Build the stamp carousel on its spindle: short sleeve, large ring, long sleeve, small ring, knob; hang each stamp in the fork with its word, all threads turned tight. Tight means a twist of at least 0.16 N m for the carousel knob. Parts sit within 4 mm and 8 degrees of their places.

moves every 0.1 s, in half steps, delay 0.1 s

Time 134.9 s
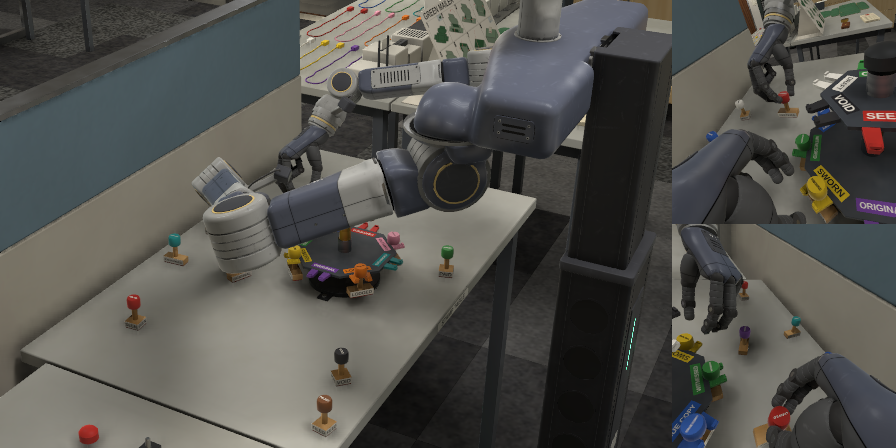C528 R490726707510592462404499471017t515530624i523562625m506562625r490543555l478542551e583668733 L473726656536593508506506400039t515481625i524427626m506427625r490459559l478459554e472665552

R624496495500492500500e608500495 L406496447498486508500r500500503
R614496479502494498500e600498487 L402500441496484508500r500500502l500500502
R600498467502494498500e588500481 L398502439496484506500r500500502
R576504458500494500500e566502480 L396502439496484506500r500500502
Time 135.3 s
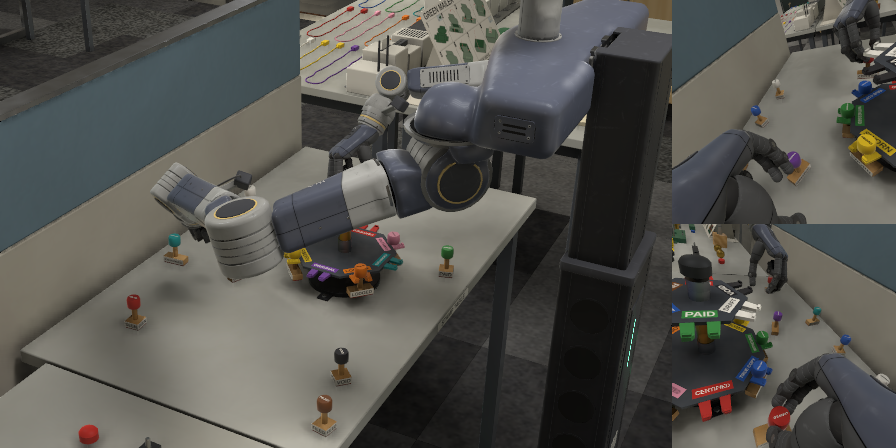C528 R516725706512592463406499467017t515530624i523562625m506562625r490543555l478542551e607669732 L452725645530595509516504401040t515481625i524426626m506426625r490460564l478460557e473664547

R552510458e542504484 L398502439494484508500l501500501
R522514458e514502494 L398500441494484508500
R502518464500498498500e494508500 L398502441496484508500
R496512478e488508502 L402502443496484508500l500501501
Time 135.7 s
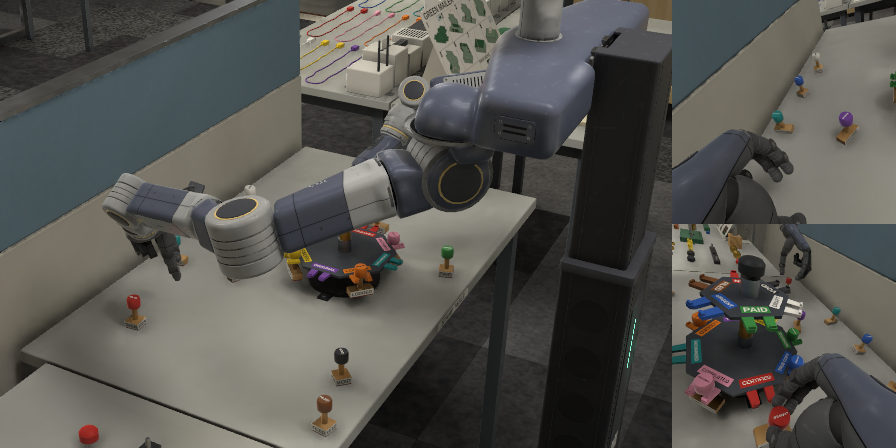C528 R525728697512592464407499465017t515530624i523562625m506562625r490543555l478542551e618669728 L429726631525596509528502404040t515481625i524426626m506426625r490459566l478460558e474663546

Re494502502 L412502447494486506500
L434500460496490506500
R502498498 L456498474498492504500
L480498486498496502500l501500501
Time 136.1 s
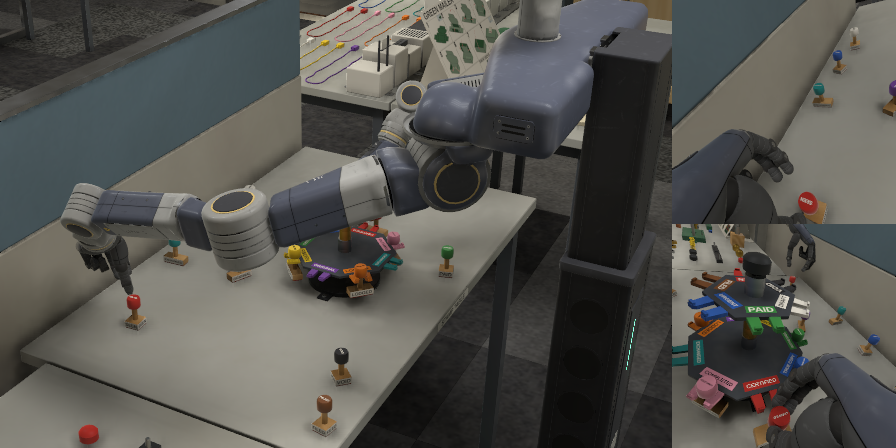C528 R524729695513592464407499464017t515530624i523562625m506562625r490543555l478542551e617670728 L411726621520598509537501407040t515481625i524426626m506426625r490459566l478461559e472663550

hold
hold
hold
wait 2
R496500490502502502500 L512522504t500493500i499506500m500505500
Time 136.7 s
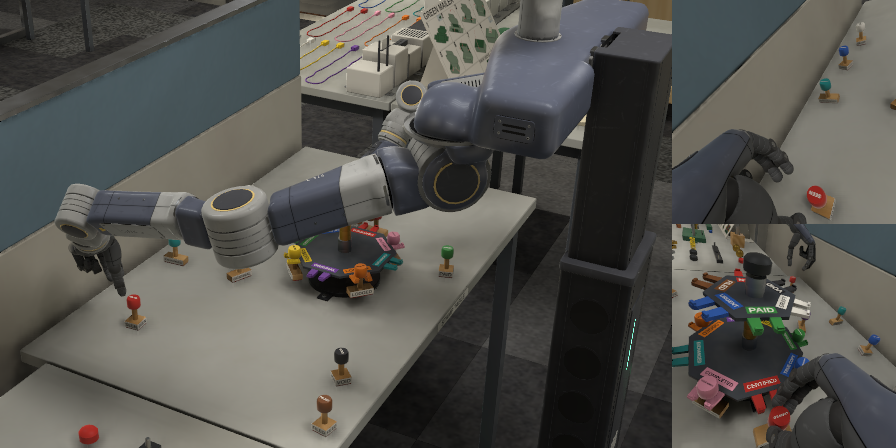C528 R524729695513592464407499464017t515530624i523562625m506562625r490543555l478542551e617670728 L409726620519598508538500408040t515481625i524426626m506426625r490459566l479461560e472663552

R490500478502504504500 L524544508
R488500474502502504500 L526548508t500494500i500506500m500505500
R488500474 L522538506t500494500i500506500m500505500e504518500
R490502476 L514522504t500494500i500506500m500505500e504508500
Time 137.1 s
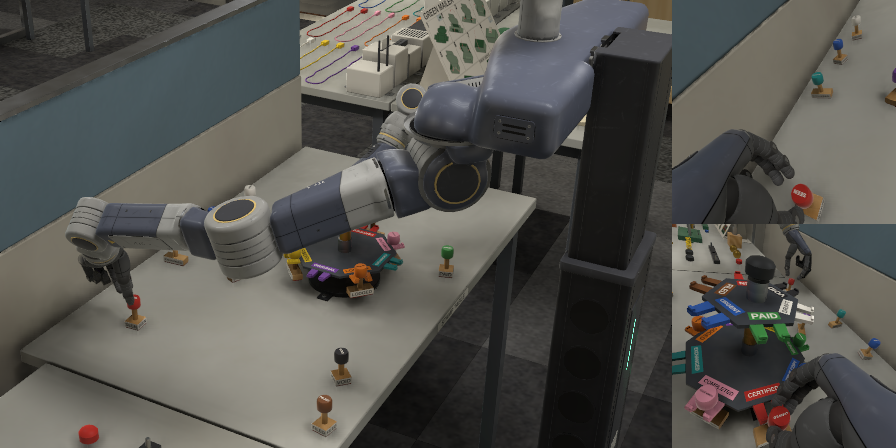C528 R522729692511593464406498465017t515530624i523562625m506562625r490543555l478542551e616670728 L413734622519598508538500408029t515475625i523432626m506431625r490459566l479461560e473667551

R492502478 Lt500494500i500506500m500505500e500504504
R494504484 Lt500499500m500505500
R496506490 Lt500499499i500501499m500505500
Lm500506500
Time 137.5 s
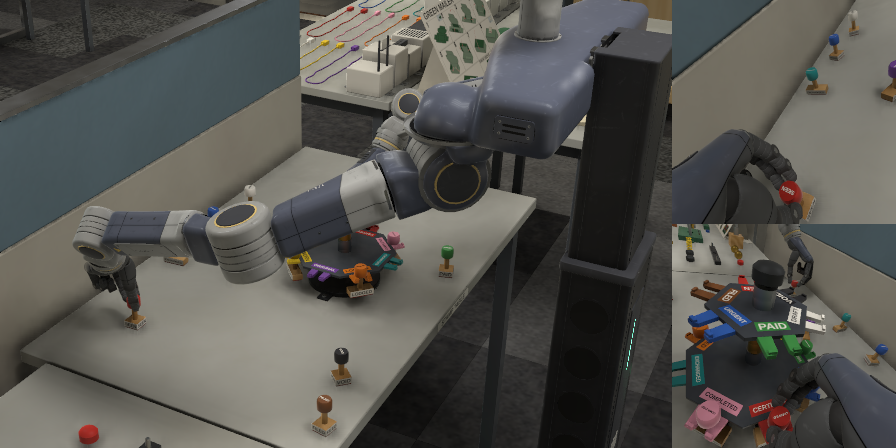C528 R520730687511593465406498465017t515530624i523562625m506562625r490543555l478542551e613671729 L414737622519598508538500408019t515471625i524437626m506437626r490459566l479461560e473668551

R502502498 Lt501492498i499504499m500501499
Lt501487497i499506499m500502498r500500498l500500498
Lt501486497i499506499r500500497
Li499507498m500504498r500500497l501500497
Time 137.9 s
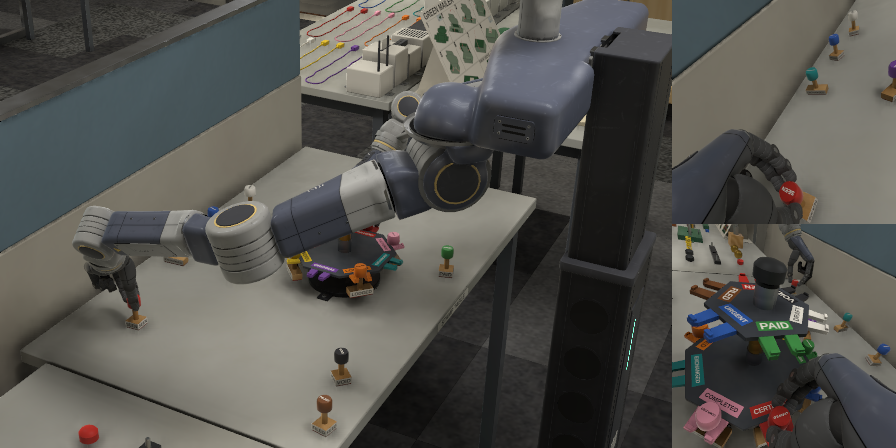C528 R520731687511593465406498465017t515530624i523562625m506562625r490543555l478542551e613671729 L414737622519598508538500408017t515470625i524437626m506438625r490459565l479461558e473668551

L502496498r500500497
L502478498i499508498m500505498r500500497l501499498
Rm500494498 L502458500r500500497l500500498
R502498500 L504452500r500500497l500500498
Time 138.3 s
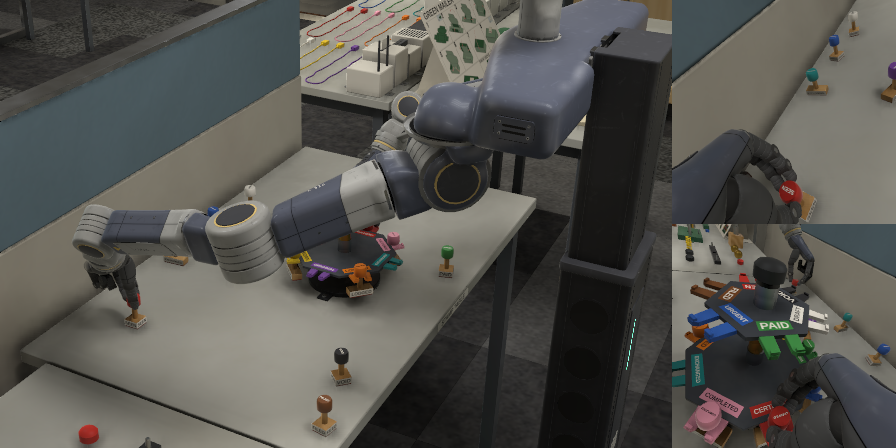C528 R520731687511593465406498465017t515530624i523562625m506562625r490543555l478542551e613671729 L414735622519598508538500408017t515469625i524437626m506438625r490460562l479460556e473667550

L504458498l500500498
L502476498t501487497r500499497l500499498
Ll500499498
L502498500i498508498m499505498l500499498
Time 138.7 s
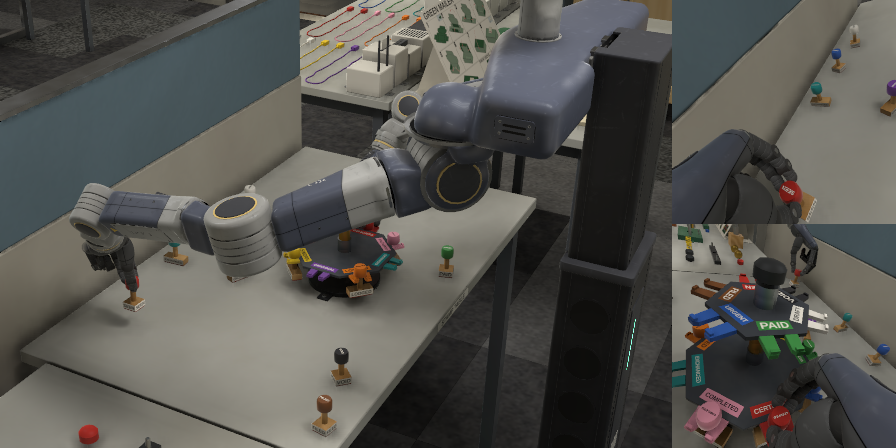C528 R520731687511593465406498465017t515530624i523562625m506563625r490543555l478542551e613671729 L414727622519598508538500408017t514469625i524437626m507438625r490459558l478459553e473663548

Lt502487496m499506498r500499499
Lt502486496l500499499
Li499509497r500499499
Lr499499499
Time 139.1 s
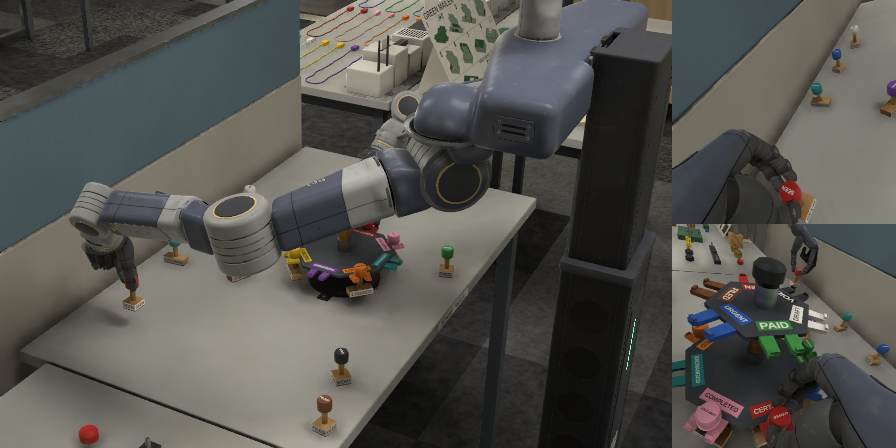C528 R520731687511593465406498465017t515530624i523562625m506563625r490543555l478542551e613671729 L414727622519598508538500408017t514469625i524437626m506438625r490458557l478458551e473663548

hold
hold
Lt503485495r500499500
hold
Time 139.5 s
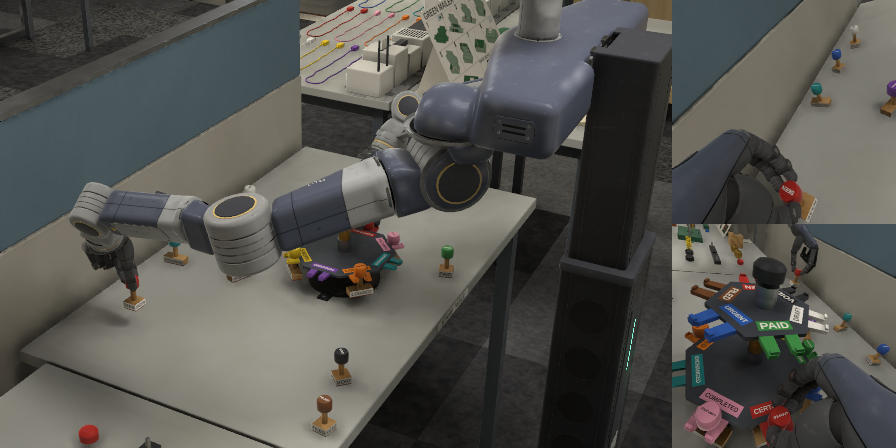C528 R520731687511593465406498465017t515530624i523562625m506563625r490543555l478542551e613671729 L414727622519598508538500408016t514469625i524438626m506439625r489457556l478458551e473663548

hold
hold
hold
hold
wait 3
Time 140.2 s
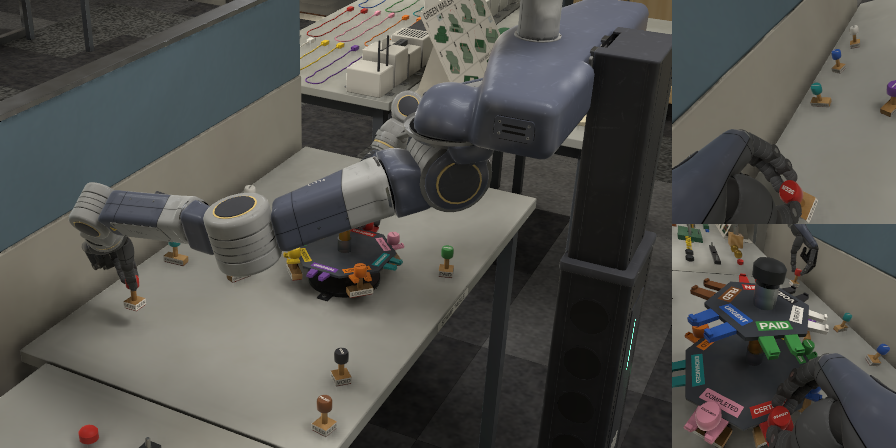C528 R520731687511593465406498465017t515530624i523562625m506563625r490543555l478542551e613671729 L414727622519598508538500408016t515469624i525437626m506439625r490457556l478458551e473663548

hold
hold
hold
hold
hold
hold
hold
hold
Lt502486496i498510497
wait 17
R502498498t500509498i499495499m500495499 L522492504e500486488
R502494498t500503499i500498499m500498499 L544484508
R502492500t500499500i500501500m500501500 L570474512500502500500
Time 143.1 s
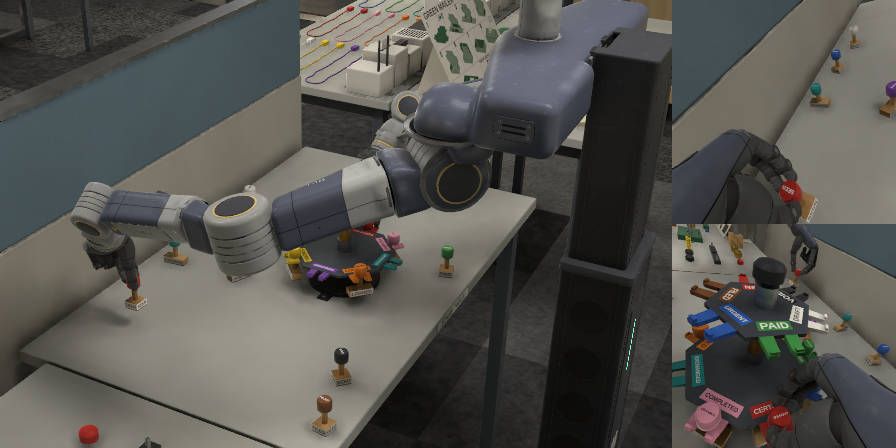C528 R520731687511593465406498465017t515530624i523562625m506563626r490543555l478542551e613671729 L416726623519598508538500408016t515469625i525437626m506439625r490457556l478458551e473662546

R500492502t500498500i500502500m500502500 L590468517
R496486518t500497500i500504500m500504500e492490506 L602464521502502500500e514466454
R488478534t500496500i500505500m500504500e488488508 L606462523e512458462
R474472534t500492500i500510500m500510500r500498504l501498504e474490510 L608462523500504498500e510456472
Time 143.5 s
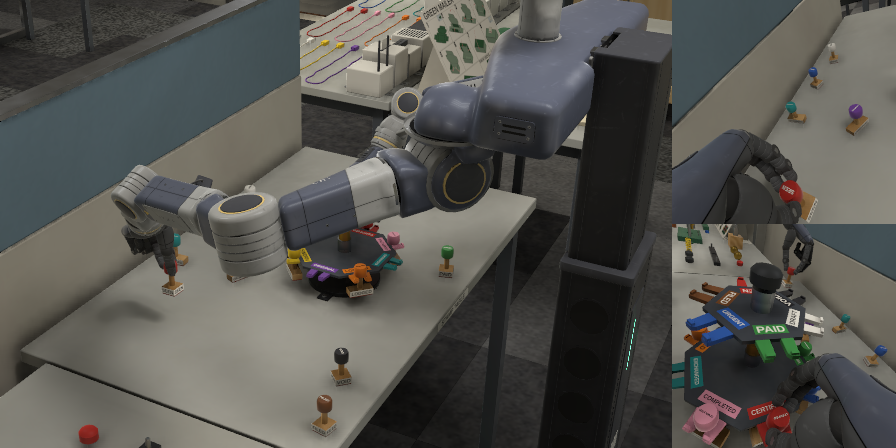C528 R519728690511593465406498465024t515527624i523565625m506566626r490543555l478542551e612669730 L437719627519598508537501407016t515469625i525437626m506439625r490457556l478458551e477653533

R460470524m500508500l500499503e460488514 L608462523i497511496m500506497e508454480
R446470502498500500500r500498507l501498506e442484518 L606464521502504498500e504450488
R432472482498498498500r500499504l500499503 L606464521
R414476467r500500504l500500503 L606462521
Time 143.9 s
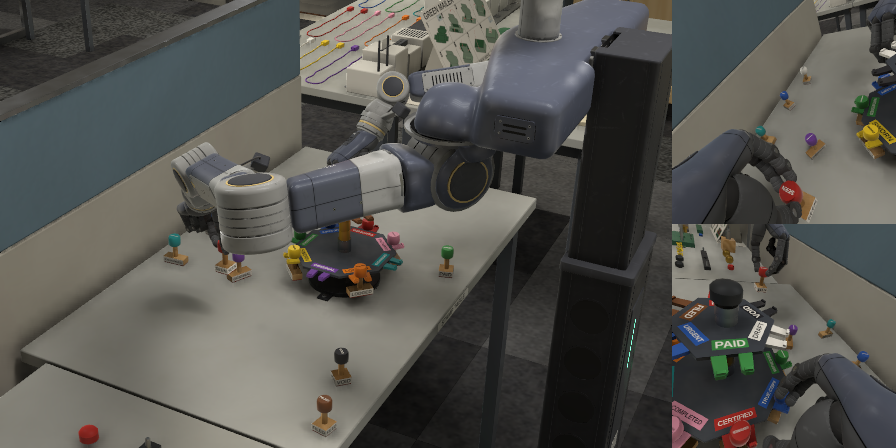C528 R510722693511593464406497465039t515520624i523574625m506574626r490541560l478540555e605667733 L457712632520598508535501406016t515469625i523438626m506439625r490457556l478458551e479645530

R398482459r500500502l500500502 L606464521500504498500
R390490457500498500500r500500502e378494493 L598468521e496472512
R390498457498498498500r500500502l501500501e378496481 L588472519502502500500e496486514
R390506457l501500501e382502467 L576482522502502500500e490504518
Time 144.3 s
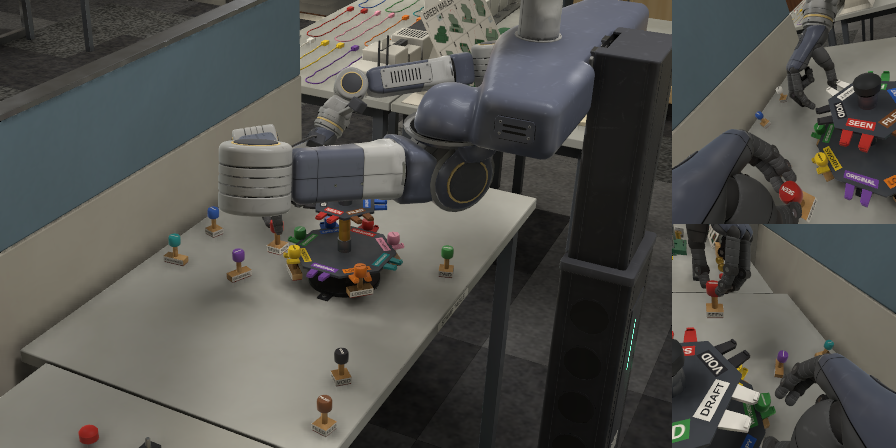C528 R489719686513592464407499463040t515519624i523574625m506575626r490541564l478539558e581665733 L480704636520598508533501406016t515470625i523438625m506439625r490457556l478458551e479634532

R392514457500500500500r500499501e388508457 L562492526e480516530
R400526461500498500500e396514447 L544504528e478514536
R410532465e408518441 L530512528e480510538
R434530476500500500500e432516448 L516510516t501485496i499510497m501504498e490506524
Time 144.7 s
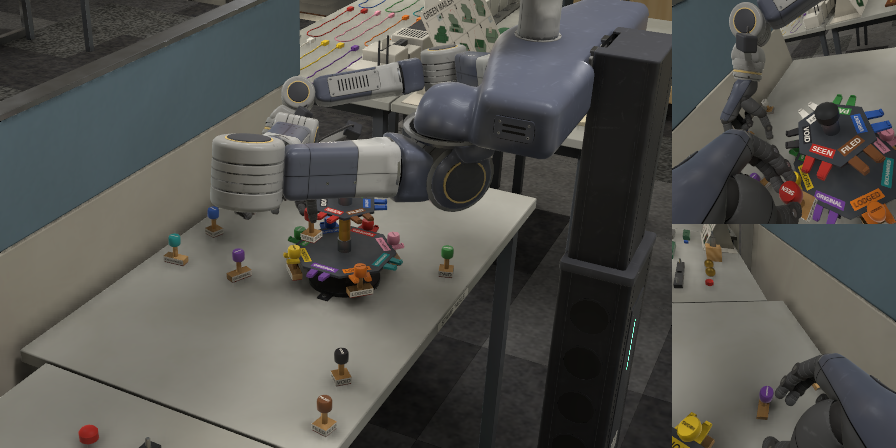C528 R463723675516591463408500462040t515519624i523574625m506575626r490540566l479539559e551667721 L494703643520598508532502405016t515470625i523438625m506439625r490457556l478458551e475635540

R460524486e456512462
R482514492 L504500500
R498504498500500502500
hold
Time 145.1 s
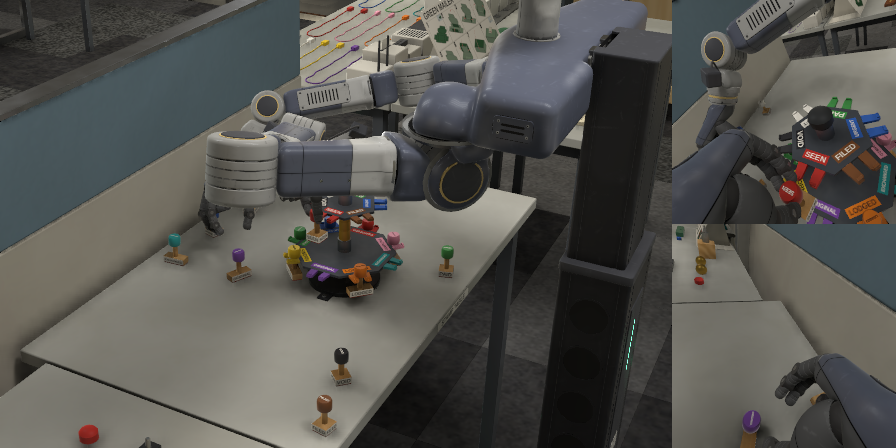C528 R454727672516591463408501462040t515519624i523574625m506575626r490540566l479539559e545669716 L495704644520598508532502405016t514469625i524438626m507438625r490457556l478458551e474635540

hold
hold
hold
R508518484t500505500i500496500m500494500 L506500504500496500500t503486496
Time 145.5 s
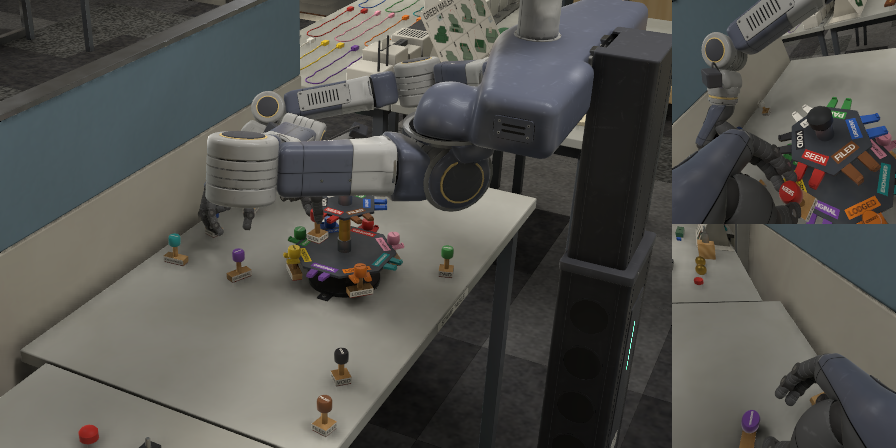C528 R454727673516591463408500462040t515519624i523574625m506575626r490540566l479539559e545669716 L495704644520598508532502405016t514469625i524438626m507438625r490457556l478458551e474635541

R514538468 L510498510498492502500
R516544464t500505500i500496500m500494500 L514498518498492502500
R514536472t500504500i500496500m500494500 L516498522500496502500
R510522484t500504500i500496500m500494500 L516500524e490500534
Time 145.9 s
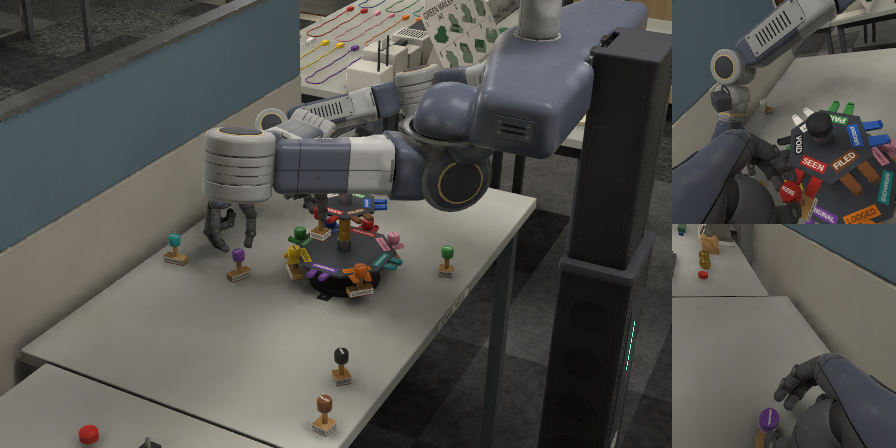C528 R457735667516591463408500462029t515525624i523570625m506568626r490540566l479539559e546673715 L496704647519598509536501407016t515470625i524438626m507439625r490457556l478458551e473635544

Rt500504500i500496500m500494500 L516500522
Rt500504500i500496500m500494499 L514502514500496500500
Rt500504500i500496500m500494499 L510502506500494500500
Rt500499500i500496500m500500499 L508502502500494500500
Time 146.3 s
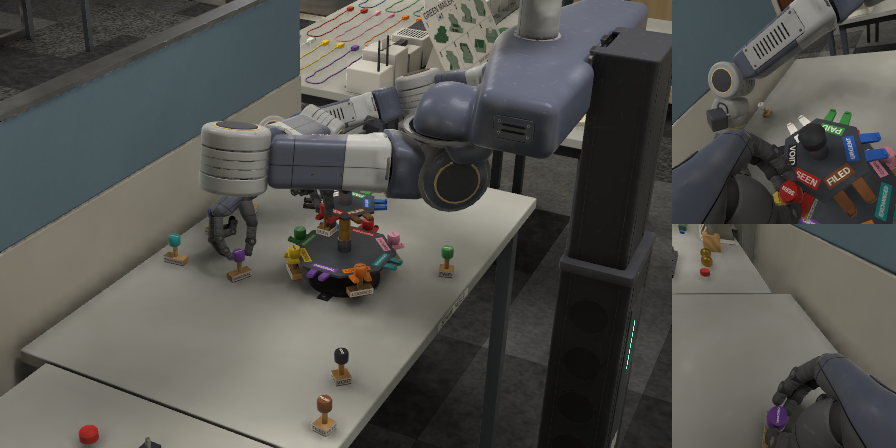C528 R457737666516591463408500462020t515528625i523565625m507562626r490540566l479539559e546675714 L499704651519598509538501408016t515470625i524438626m507439625r490457556l478458551e471636550

Ri500495500 L506502500500494502500
Rt500503499i501500500m500499499 L506502498500494502500
Rt501510498i500499499m500496499r500500499 L506502498500494500500
Rt501513497i499497499m500494499r500500497l500500497 L506502500
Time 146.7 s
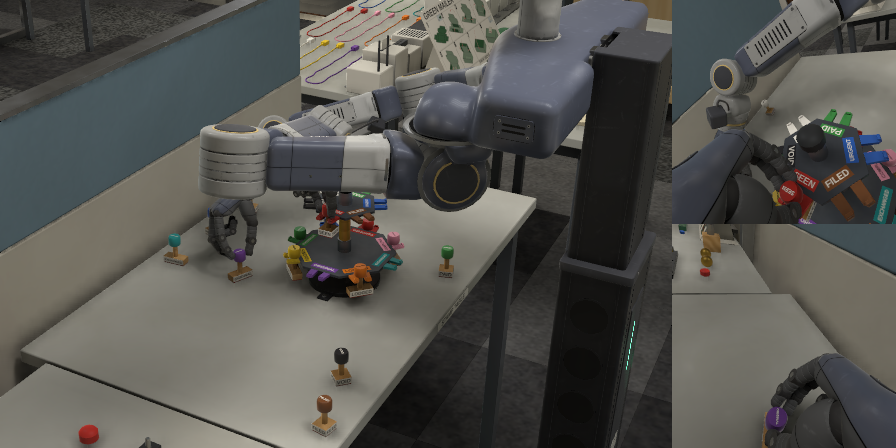C528 R457737666516591463408500462020t515527624i524563626m507561625r490540566l479539559e546675714 L500705651518598510542501409016t515470625i524438626m507439625r490457556l478458551e471638552

R502494498t501509498m499495499 L506502500500498500500
R502478498t501509498i499495499m499494498r500500497e496484506 L504502500
R502460500r500500497l501501498e500472512 L504500502500502500500
R502452500t500510498r500500497l501501498 L502500502t504485496m499505498
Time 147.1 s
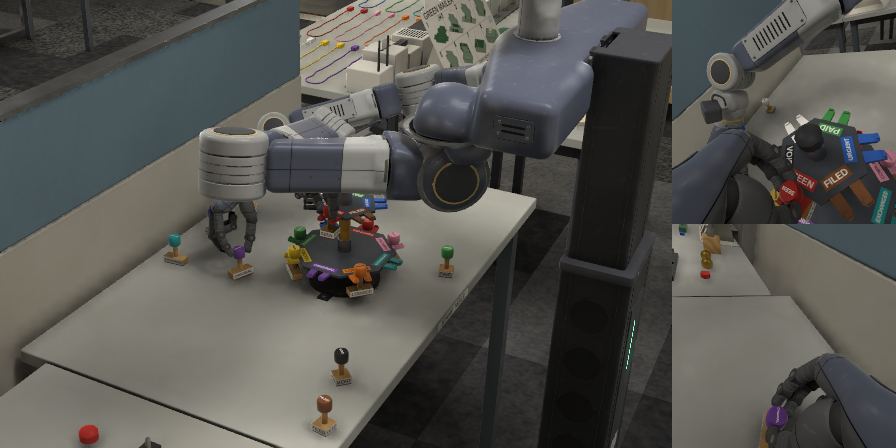C528 R457734665516591463408500462017t515529624i524563626m506560625r490540562l479539556e546673715 L500706651518598510544501410016t515470625i524438626m507439625r490457556l478458551e470639552

R504458498r500500497l501501498
R502474500t500511497i499495498r500500497l500500498
Rl500500498
Rr500501498l500500498
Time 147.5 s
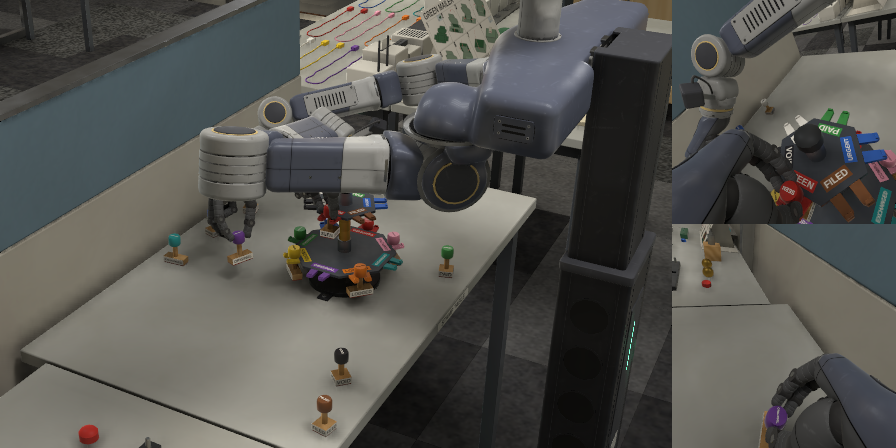C528 R457727666516591463408500462017t515529625i523563625m506560625r490540559l479540553e546668717 L500706652518598510543501410016t516470625i524438626m506439624r490457556l478458551e470639552

Rl500501498
R504498498500498500500t500512497 Lt501489497i498508498m500503499
R508498492500490500500r499501499 L502496500t500496499i499503499m500501499
R512498484500480500500m500494498 L502494500t500501500i500499500m500499500
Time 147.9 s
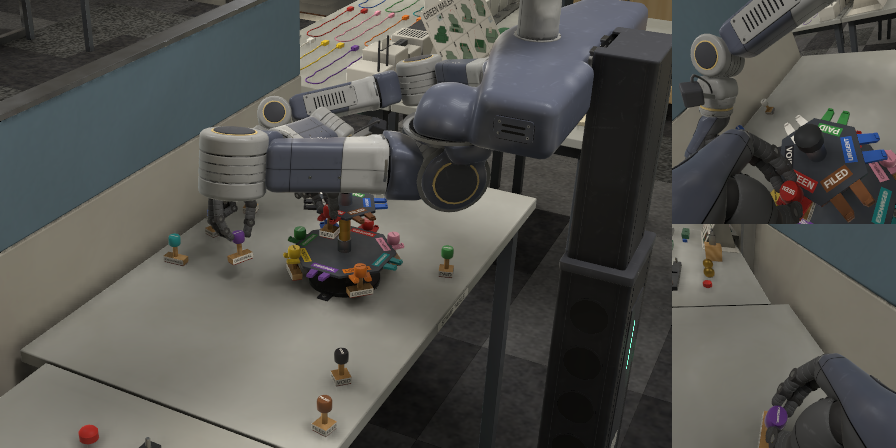C528 R458727665517591463409500459017t515529624i523563625m506560625r490541557l478541551e546669717 L500705652518598510543501410017t516470625i524437626m506439625r490457556l478458551e470639552

R518498476500466502500i499494498m500493497r500501499 L502492498t500502500i500498500m500498500
R524498470500454502500r500502499 L500492498t500503500i500497500m500497500
R528498464500448500500t501513497e462498464 L486486492t500504500i500496500m500496500
R528498462500448500500e458492460 L472480482t500510500i500490500m500489501r500502503l501502502
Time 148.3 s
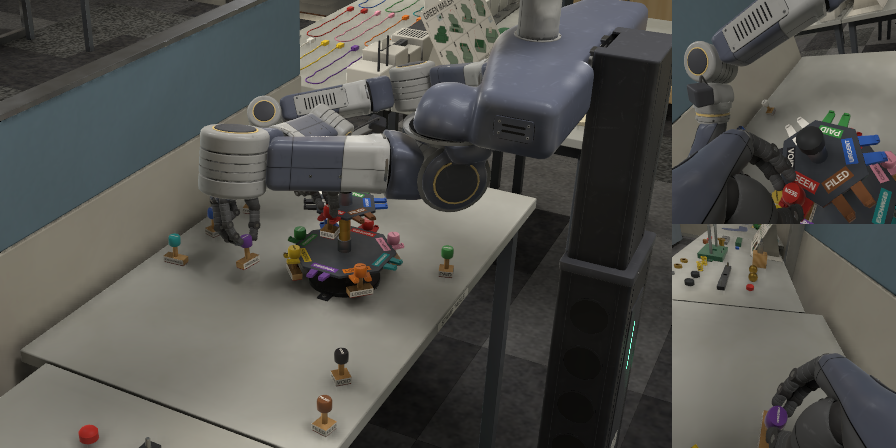C528 R462726660525592469423499436017t515529624i523562625m506560625r490542556l478541551e543670713 L500704651518598510543501410023t515473625i524434626m506436624r490457556l478458551e470638552

R528496462502448500500e458492456 L468482468500504500500t500508500r500501503l500501503
R528496462502446502500e458492452 L474492454500510498500r500502506l501502506
R528496462500446502500e460492448 L488510438502518494500r500501504l500501503
R530498464500448500500e460492444 L502528424502526492500l501502503
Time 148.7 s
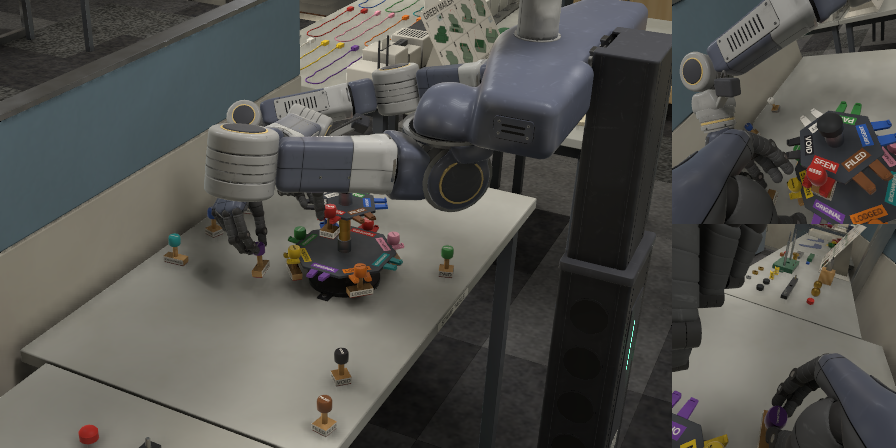C528 R468726652535592482455499411017t515529625i523562625m506560625r490543556l478541551e534668705 L493702643520598509538501407041t515481625i524425626m506426626r490459561l478460556e474633542

R530498464500448500500e462490440 L509540412502530492500r500500502l501501503
R530498464500448500500 L509544404502534492500r500500502
R532498464500448500500 L511544400500538490500r500500502
R532496464500448500500 L513544398500540490500r500500502l500499501
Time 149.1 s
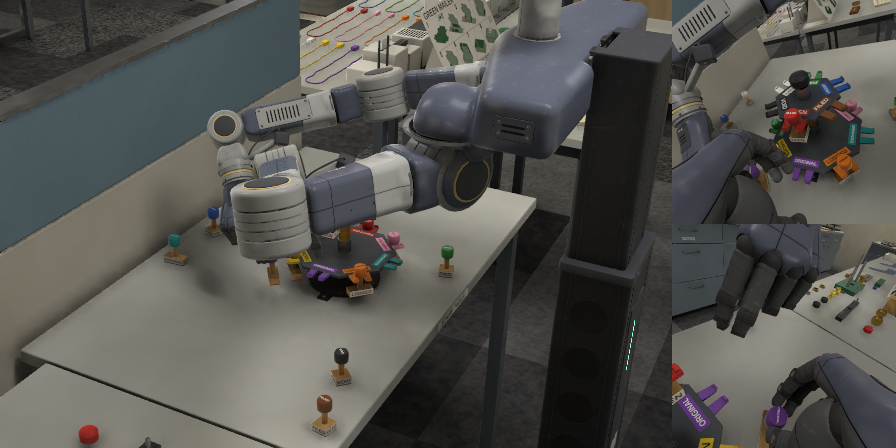C528 R474726645539592497493499400017t515529625i523562625m506560625r490543556l478541551e526667692 L495711623528596505516500401041t515482625i524425626m506426626r490459564l479462559e485643521

R532496464500448502500 L513546398500540490500
R534498464500448502500 L513548398498538490500e556546460
R534498466500446500500 L513546402498536490500e542526474
R534498466500446500500 L511542410496534492500e528512482
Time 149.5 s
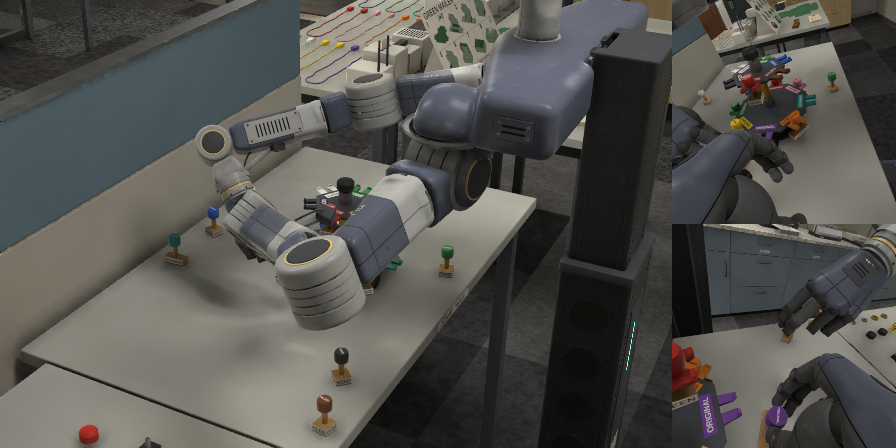C528 R481726638536592512533499406017t515529625i523562625m506560625r490543556l478541551e521665679 L497721600536593497488501401041t515482625i524425626m506426626r490459566l479461559e500657508

R532496466500450500500 L508532428496528494500
R530498472500456500500 L506522452496520496500
R530502482500464500500 L504510476496512498500
R530508496500470500500e502498492 L502502492
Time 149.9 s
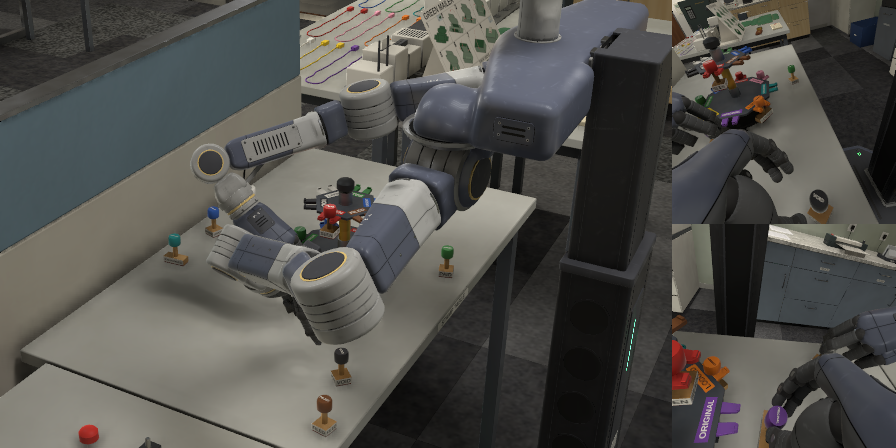C528 R486726631530592524565499424017t515529625i523562625m506560625r490543556l478541551e519664667 L499727586539591489471501404041t515482625i524425626m506426626r490459566l479461559e505660505

R528514514500482500500e502500516
R524516524500492500500
R516512518
hold
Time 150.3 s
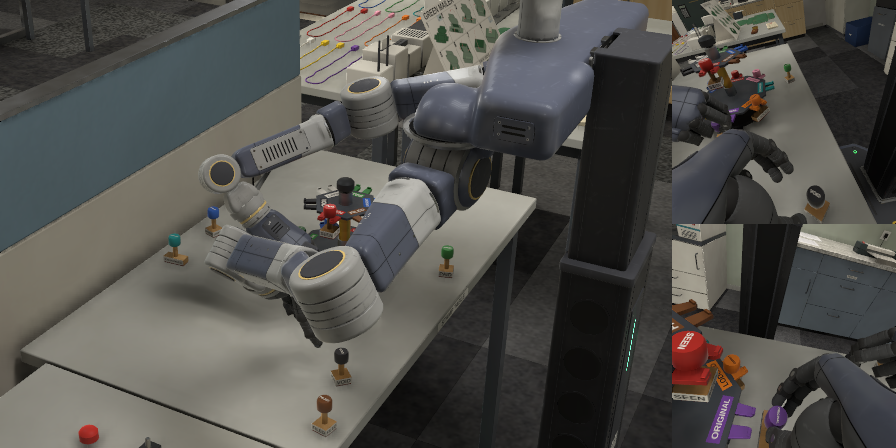C528 R491729634527592528574499432017t515529625i523562625m506560625r490543556l478541551e519665670 L499727586539591488470500405041t515482625i524425626m506426626r490459566l479461559e505660505

hold
Rt500513496m500492496
hold
hold
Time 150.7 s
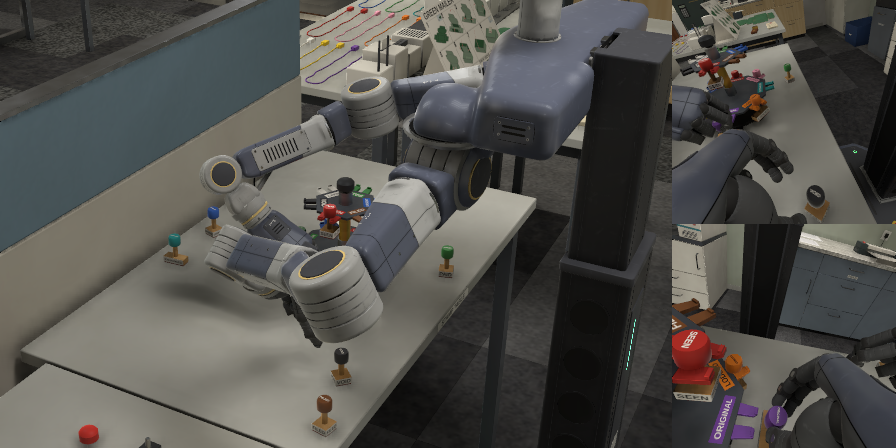C528 R491729634527592528574499432017t515529625i523562625m506560625r490543556l478541551e519665671 L498727586539591488470500405041t515482625i524425626m506426626r490459566l479461559e505659505

R504500504 L504500502
R504500506 L504500504
hold
hold
